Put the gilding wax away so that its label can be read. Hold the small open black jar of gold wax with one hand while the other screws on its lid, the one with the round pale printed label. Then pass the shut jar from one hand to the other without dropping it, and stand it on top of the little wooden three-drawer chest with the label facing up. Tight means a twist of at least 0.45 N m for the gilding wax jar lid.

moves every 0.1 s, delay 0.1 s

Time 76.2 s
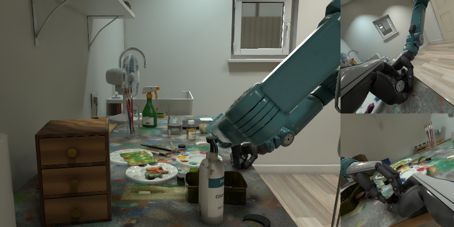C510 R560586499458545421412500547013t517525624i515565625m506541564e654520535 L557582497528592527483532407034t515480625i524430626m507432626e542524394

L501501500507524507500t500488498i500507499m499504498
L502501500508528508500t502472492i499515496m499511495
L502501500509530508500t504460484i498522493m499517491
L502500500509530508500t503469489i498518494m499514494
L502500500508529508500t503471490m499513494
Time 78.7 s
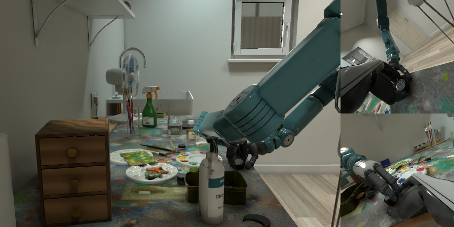C510 R560586499457544421412500548024t515519624i516573625m506543572e654520534 L557582497518593533434536434026t516475624i525431626m507436625e543525403

L499500498495470489500
L499500499496476491500
Rt500501500 L500501500498485494500
L500501500499493497500
Lt505465486i496522492m498514494
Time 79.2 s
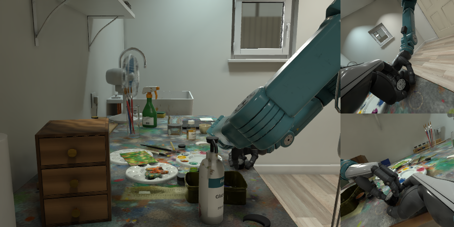C510 R560586499457544421412500548023t515520624i516573625m506543574e654520534 L557582497519592533474537411026t516475624i525431626m507436625e544526393

L500501500500499500500t504472490i497519494m499510496
Li497518494
Lm500509496
Lt503467488i497521493m499512495
Rt500504500i499495500 Lt503468488m499512495
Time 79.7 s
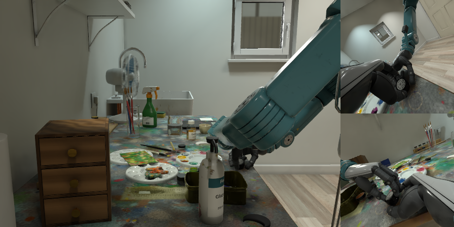C510 R560586499457544421412500548023t515520624i516573625m506543574e654520534 L557582497518592533475537411027t517475624i524431626m506436625e544526392

R499501500 Lt502471490i498520494m500511496
R498501500t500504500i500495500 Lt503467488i497522493m500512495
Rt500501500i500494500 Lt504463485i497524492m500514494
Rt500499500i500494500 Lt504462483i496525491m499515493
Rt500509498i501491497
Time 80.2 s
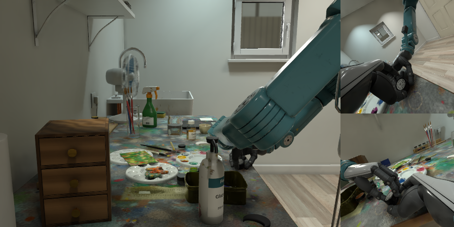C510 R559586500457544421412500548019t515522624i515567626m506543574e654520534 L557582497518592533475537411026t516475624i524431626m507436625e544526392

Rt502526492i504477491m500500497
Rt504540484i506465482
Rt504537486i506466484m500500497
Rt504539484i506463481m500500497
Rm500500497
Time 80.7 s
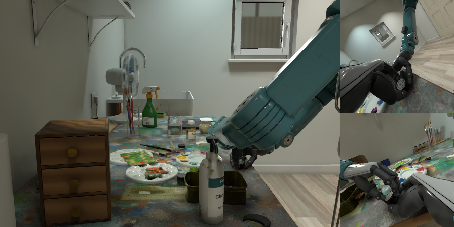C510 R559586499457544421412501548015t516525624i516565625m507544570e654520534 L557582497518592533475537411026t516475624i522430626m506437624e544526392

Rt504539483m500500497
Rm500500497
Rm499497496
R500500500
Lt503462484m500514494
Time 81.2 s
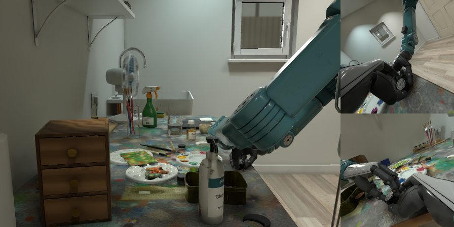C510 R559586499457544421412500548014t516525624i516566625m506542565e654520534 L557582497518592533475537411026t516475624i522430626m506437624e544526392

hold
hold
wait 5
L500501500501506502500t502462484
L500501501502512505500
L500502501503519507500
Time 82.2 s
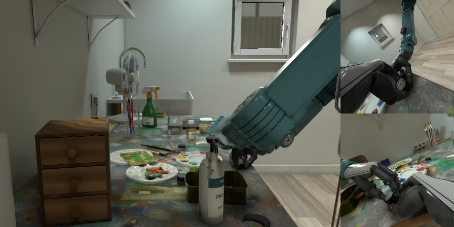C510 R559586499457544421412500548013t516525624i516566625m506541564e654520534 L557582497518592533469538413026t516475624i522430626m506437624e544526393

L501501501504523508500
L501501501505526509500
L501501501505525509500
L501501501504522508500
L501501500503517506500
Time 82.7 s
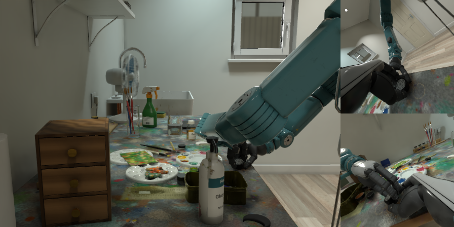C510 R559586499457544421412500548013t516525624i516565625m506541564e654520534 L557582497518593533430536438026t516475624i522430626m506437624e543526403

L500501500502510503500
L500502500
Lt501462484m500513495
hold
hold
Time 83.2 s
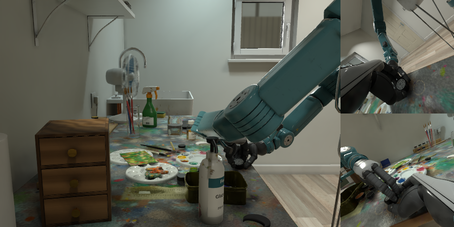C510 R559586499457544421412500548013t516525624i516565625m506541564e654520534 L557582497518592534424535445026t515475624i522430626m506436625e543525405

L500501500501506502500
L500501500502512505500e496495512
L500502500502514505500
L500502500502512505500
L500502500501508503500
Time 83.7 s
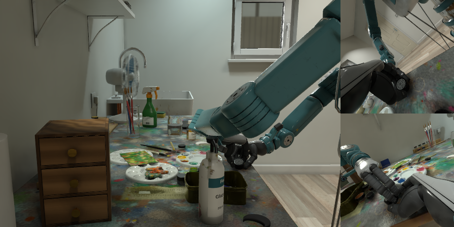C510 R559586499457544421412500548013t516525624i516565625m506541564e654520534 L557582498518592533415532458026t516475624i522430626m506436625e542524409

hold
L500502499
hold
hold
L500500500500500500500t499463484
hold
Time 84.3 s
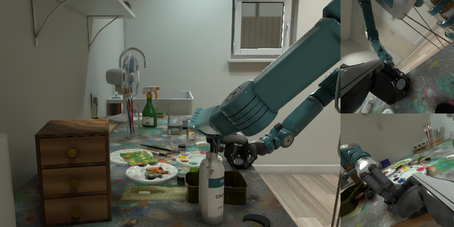C510 R559586499457544421412500548013t516525624i516565625m506541564e654520534 L557582498518593533413531462026t517475624i522430626m506436624e542524410

hold
hold
L500500500500500500500
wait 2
Lt498463484i499525491
Lt498473491i499518495m500509497
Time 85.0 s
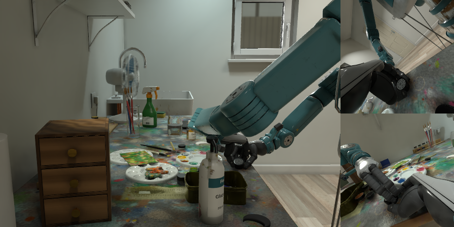C510 R559586499457544421412500548013t516525624i516565625m506541564e654520534 L557581498518592534414531460026t516475624i522430626m506436625e542524410

Lt500492498i499505499m500503499
Lt501501500i499499500m500500499
Lt501501500i499499500m500499500
Lt500501500i499498500m500498500
Lt499502500i499498500m500498500
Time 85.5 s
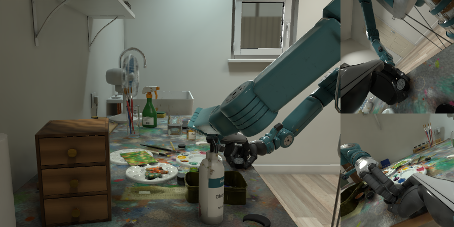C510 R559586499457544421412500548013t516525624i516564624m506541564e654520534 L557581498518592534414531461030t517477624i523428626m506435625e542524410

Lt499506500i500494500m500492500
Lt499509500i501492500m500487500
Lt499506500i501494499
Lt499502500i502496499m500495500
L500500500500499499500i502496500
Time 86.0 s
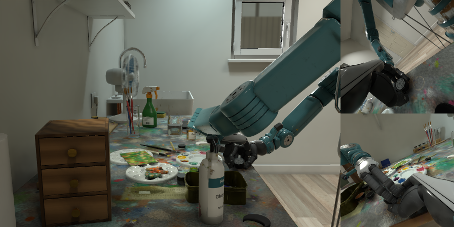C510 R559586499457544421412500548013t516525624i516564624m506541564e654520534 L557582498518593533413531461047t516485624i522423625m506423625e542524410

L500499499499494498500
L500498498497486495500t500499500
L499498498495476491500i501497500
L498500498494470489500i501498500
L499500499494470489500i500502500
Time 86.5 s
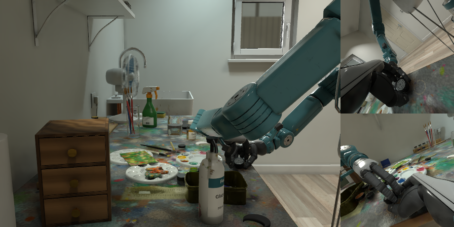C510 R559586500457544421412500548013t516525624i516564624m506541564e654520534 L557581497518593533429536439049t515484624i524419625m506422625e543525401

L499499499495473491500i499504500
L500500499497481493500
L500500499499489496500e498497492
L500500500i500501500
hold
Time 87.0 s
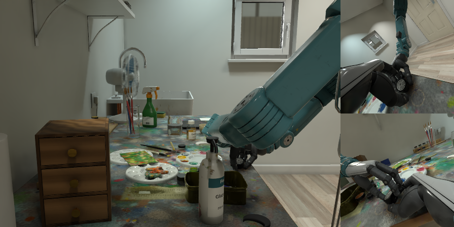C510 R559586499457544421412500548013t516525624i516564624m506541564e654520534 L557581497518592533459538417047t515484624i524422625m506422625e543525394

hold
L501502500t500497500i500503500m500503500
L502503501499500500500t500496500i500505500m500504500
Lt500496500m500504500
Lt500496500i500505500m500504500
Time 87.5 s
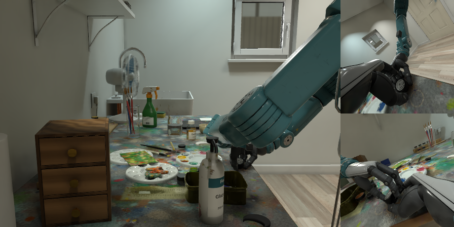C510 R559586499457544421412500548013t516525624i516564624m506541564e654520534 L557582497518593533460538416041t516481624i524426625m506425625e543525395

Li500505500m500504500
Lt499497500i500505500m500504500
Lt499501500i500499500m500504500
Li500499500m500504501
Lm500504501
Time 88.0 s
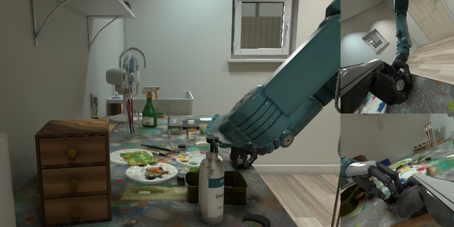C510 R559586499457544421412500548013t516525624i516564624m506541564e654520534 L557582497518593533460537416034t515480624i524429626m506431625e543525395

L500501500m500504500
Lm500506500
Lt501494499i500503499m500503498
Lt501483497i499509498m500507497
Lt502480496i499510498m500509496
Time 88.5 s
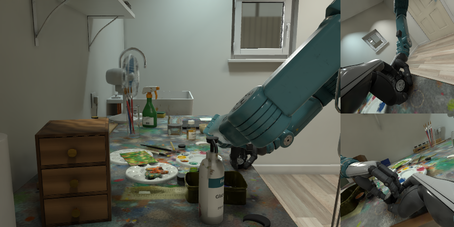C510 R559586499457544421412500548013t516525624i516564624m506541564e654520534 L557582497518593533460538416031t515479624i524430625m506435625e543525395

Lt502480495i499510498m500510496
Lt503477493i498512497m499512495
Lt503473491i498514496m499514494
hold
Lt504472491i498515496m500514494
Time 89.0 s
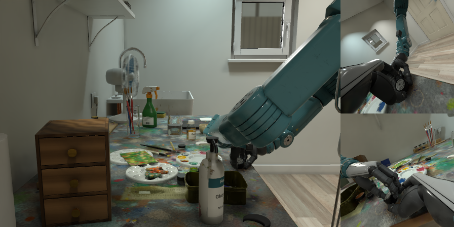C510 R559586499457544421412500548013t516525624i516564624m506541564e654520534 L557582497518593533460537416027t514476624i524431625m506436625e543525395

Lt504473491
L501502500t504474492i498514496m500513494
L501503501
L501504501t504472491i498515496m499514494
Lt504468488i498517495m499516493
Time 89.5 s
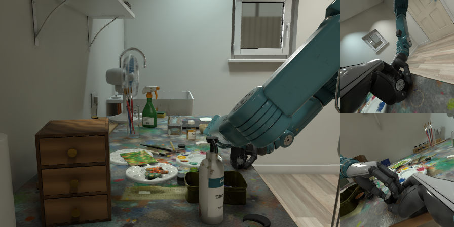C510 R559586499457544421412500548013t516525624i516564624m506541564e654520534 L557582497518593533460538416027t515476624i524431625m507436625e543526395

Lt505464486i497519494m499517492
Lt505462484i497520493m499518491
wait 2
R499499500 L501502500501507502500
R499498500 L502500500503514505500
L502500500504519507500
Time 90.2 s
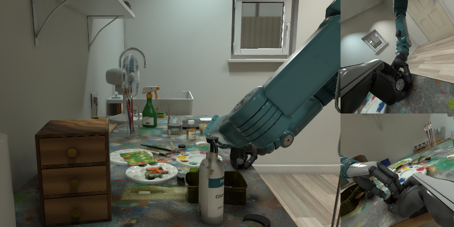C510 R559586499457544421412500548013t516525624i516564624m506541564e654520534 L557582497518593533457538418026t514475624i524431625m507436624e543526396

L503501500504522508500
L503502501504525508500m499516493
L503502500504525508500
L503502500504523508500
L503502499504520508500t497462484m499513494
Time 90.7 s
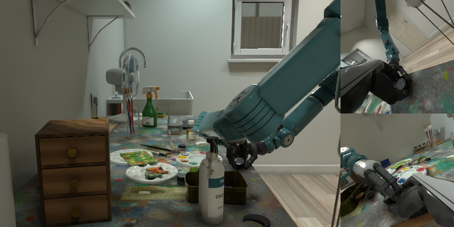C510 R559586499457544421412500548013t515524624i516563624m506541564e654520534 L557582498518592533423534447026t522476624i523431625m506439623e543525407

R500499500 L503502499502514505500
Lt493462484i499521493m500511495
hold
Lt492463484
hold
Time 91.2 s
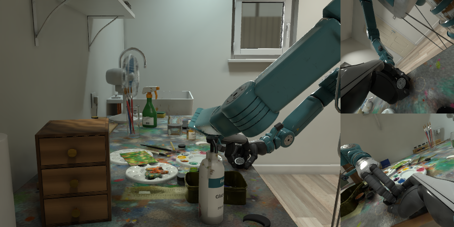C510 R559586499457544421412500548014t515523624i516562624m506541564e654520534 L558581498518593533414531460025t523475624i523430625m506440623e543524410

L502502499501504501500t491463484
R499497500 L502501499501508503500
L501500500502512505500t490463484m500511496
L501500500503514506500
R500497501 L499502499502512505500
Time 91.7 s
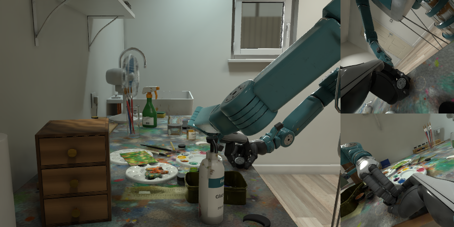C510 R559586499456544421413500548013t514523624i516562623m506541564e655520534 L558581498518592534410530468026t520475624i524430625m506439624e542523412

Lt494465485m499516493
L499505500500503501500t503467487m498520490
Lt510469488i496519494m498522490
hold
Lt515469488m500520491
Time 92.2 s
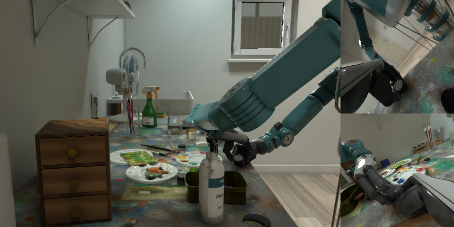C510 R559586500457544421412501548000t514542619i518549619m506541564e654519535 L558580498519592534406527479022t502471621i525433624m505435625e542522415

Lt515468488i496518494
R500500500500500500500 L500500500500500500500
Lt515468487i496520493
hold
Lt514466487m501517492
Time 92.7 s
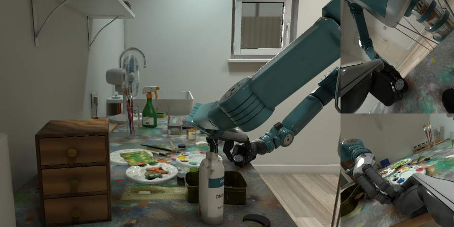C510 R559586500457544421412501548000t514542619i518549619m506541564e654519535 L558580498519592534406527479023t507473622i525432625m504437625e542522415

hold
Rt502493503i499508504m500503510
Rt501478505i497525506m500504508 L500500499499499500500t509464485m500514493
Rt501474505i498528506m500503508 L500499498499497499500
Rt500478503i498525503m501500502 L499499499498494497500t507464485m499512495
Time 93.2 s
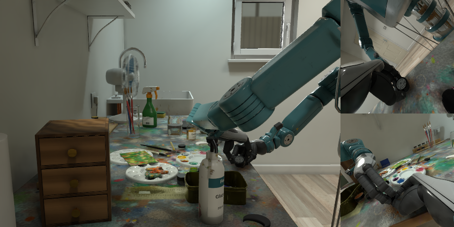C510 R559586500457544421412501548009t514530623i516564624m506543572e654519535 L558580498519592533406527478024t514475623i525432625m506439624e542522414

Rt501487500i499510500m500500502 L498499499497491496500t506471489i496518494m499509496
R500500500t500497500i499502500m500500501 L499499499496488494500t505475492i497516495m499507498
Rt500501500i500498500 L499499499495486493500i497516495
R500500499t500503500i500498500 L498500499495485493500
R500500499499500500500 L498501499495485493500
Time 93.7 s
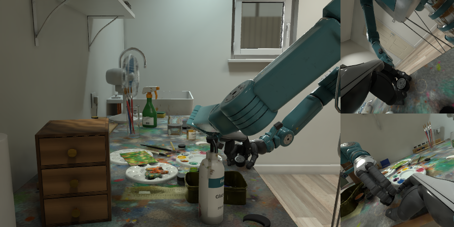C510 R559586500457544421412501548031t515515624i515578626m506544574e654519535 L558579497521593531416533458025t516475624i524430625m505439625e542524409

Ri500499500 L499501499495484493500
R499500499t500501500i500499500 L499501499494484493500
L499502499495485493500
Ri500499500 L499503499496486493500
R500499500500500501500 L500503500496488495500
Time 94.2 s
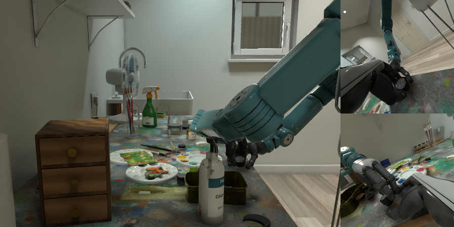C510 R559586500457543421412501548029t515517624i515577626m506544574e654519534 L557580497525593528434537435025t516475624i524430625m505439625e543525404

L500503501497491496500
L501504501498494497500t502475492
L501505501499497498500
L501505501
Rt501501500 L501505502
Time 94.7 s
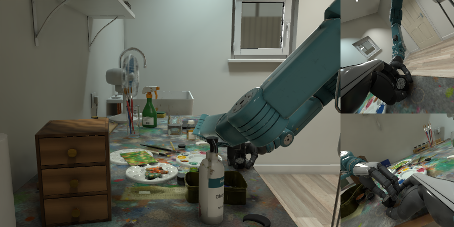C510 R559585499457543421412500548029t514516624i515577626m506544574e654520534 L557582497527592528447538424025t515475623i524430625m505439625e545527402

L501505502
L501504501
Rt501502500 L501504501t504472490i498519494m501509495
R499500500 Lt504468488i497521493m500511494
Rt501502500 Lt504465486i497523492m500513494
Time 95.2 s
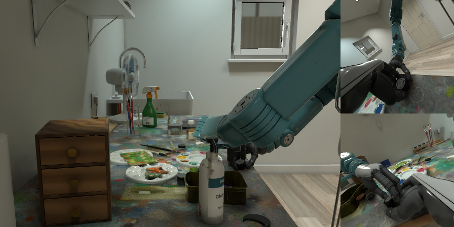C510 R559585499457543421412500548029t515516624i515577626m506544574e654520534 L557583497527592528447538424025t515475623i524430625m506438625e545527403

L502504500
hold
Rt502503500 Lt505465486
Rt501502500i500498500
Rt501505499i500496499 L501503500501499502500e498499497
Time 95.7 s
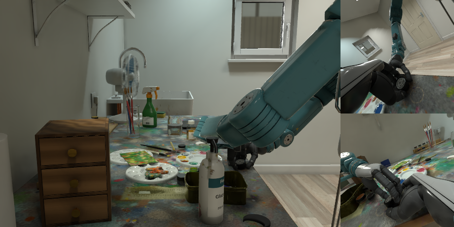C510 R559585499457543421412500548029t515516624i515577626m506544574e654520534 L558583498527592527447538424024t514474623i525431625m506439625e545527403

R500501500t501513498i501488498m500500498 L500502500503498504500
Rt502520496i502482496m500500497 L500501500504497505500
R500502501t502520496i502484496m500500497 L500501499504497505500
Rt500498501i499507502m500500502 L500502499503499504500
Ri498510502m500500502 L500502499501500502500
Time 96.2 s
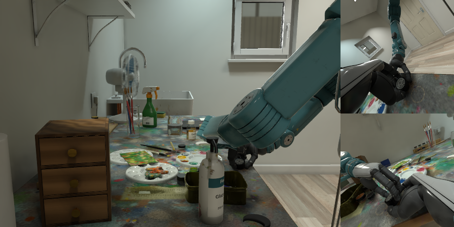C510 R559586499457543421412500548017t515523624i516566624m506543571e654520534 L557583498519592533447538424024t513473623i525431625m506438625e545527399

Rt500496501i498510502m500500502
Ri499503500m500500501 Lt508466485i496524491
hold
Rt500506500i500493500
Rt500507500 L501502499
